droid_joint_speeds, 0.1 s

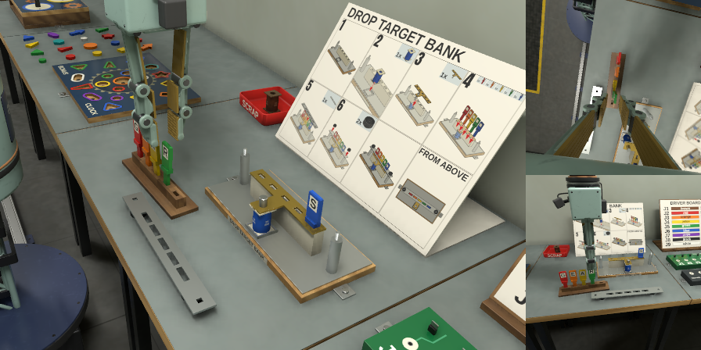R joints 61 28 123 0 29 24, 325 -539 133, 0 0 -100, 100 8 0, 30. Torso joints 143. Base. Camera 81 -1218 506, 45 71 -54, 86 -51 6

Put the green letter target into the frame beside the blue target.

[0.00, 0.14, 0.03, 0.00, -0.16, 0.00, 0.83, 0.000, 0.000, 0.000, 0.00]
